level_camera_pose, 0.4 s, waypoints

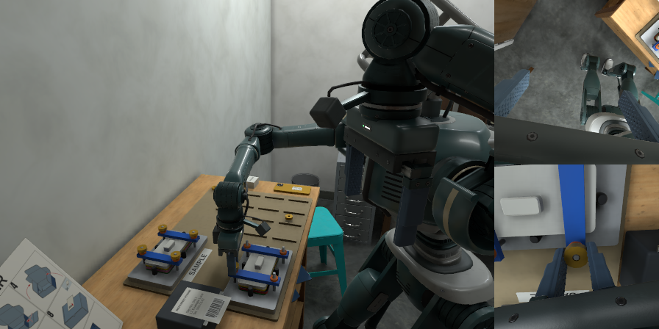R -53 572 687, 0 100 0, -13 0 -99, 25. L 155 214 360, 0 100 0, -18 0 98, 110. Base. Camera 649, -1 39 92, 100 3 0
R487643422500600500487500401025 L539553340500600500482500598110 B500500500

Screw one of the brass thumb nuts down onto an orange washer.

R487643422500600501416500445022
